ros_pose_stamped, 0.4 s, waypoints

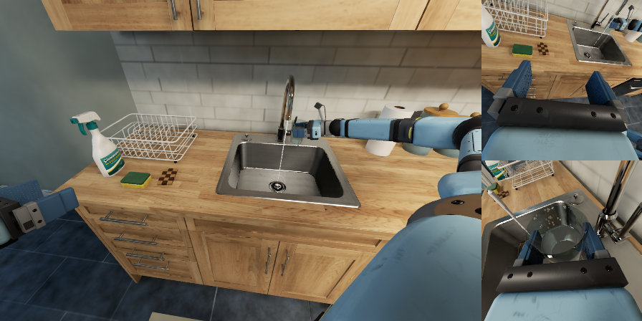R 585 -733 132, 84 48 -26, 49 -87 0, 65. L 534 85 265, 53 -80 -26, -82 -57 9, 94. Camera 137 -54 509, 64 -50 -58, -61 -79 0
right_pose: {position: {x: 0.5851, y: -0.7326, z: 0.1316}, orientation: {x: -0.768, y: -0.201, z: -0.588, w: 0.156}}
right_gripper: {position: 0.0648}
left_pose: {position: {x: 0.5344, y: 0.0847, z: 0.2652}, orientation: {x: 0.717, y: -0.343, z: 0.521, w: 0.312}}
left_gripper: {position: 0.0940}

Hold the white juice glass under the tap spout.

right_pose: {position: {x: 0.6354, y: -0.7614, z: 0.1400}, orientation: {x: -0.769, y: -0.195, z: -0.590, w: 0.151}}
right_gripper: {position: 0.0568}
left_pose: {position: {x: 0.5344, y: 0.0851, z: 0.2650}, orientation: {x: 0.717, y: -0.343, z: 0.521, w: 0.312}}
